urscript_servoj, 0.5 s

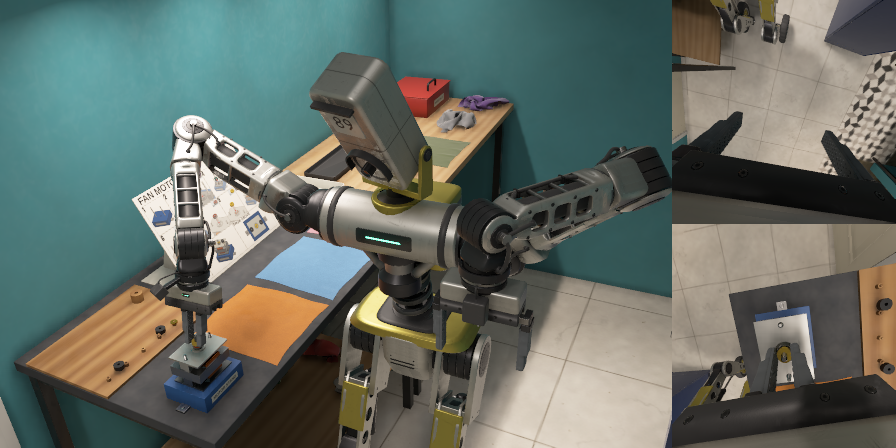R joints 5 117 -17 136 -87 54 39, 317 -343 133, 21 1 -98, 6 -100 0, 19. L joints -16 134 36 107 134 -89 37, 364 270 335, 0 0 -100, 0 100 0, 110. Torso joints 428. Base. Camera 1119 473 970, -76 -44 -47, -46 88 -7
servoj([0.0944, 2.0420, -0.3032, 2.3787, -1.5111, 0.9348, 0.6865]) # right
rq_move(211) # right
servoj([-0.2741, 2.3331, 0.6254, 1.8615, 2.3329, -1.5594, 0.6374]) # left
rq_move(0) # left
set_torso([0.428])
set_base([0.000, 0.000, 0.0000])

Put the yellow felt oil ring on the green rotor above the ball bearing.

servoj([0.0744, 2.0303, -0.3065, 2.3796, -1.5409, 0.9258, 0.7022]) # right
rq_move(214) # right
